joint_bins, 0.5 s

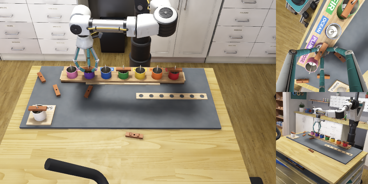R joints 69 52 114 113 -75 -89 -94, -137 -570 946, 0 0 -100, 29 -96 0, 39, tips 0 -26 200, 22 13 200, -22 13 200. Torso joints 458. Base. Camera 334 -1473 1818, -15 67 -72, 97 26 3

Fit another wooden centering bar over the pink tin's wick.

128 145 112 120 116 114 145 58 128 128 128 128 128 128 128 128 128 128 128 128 128
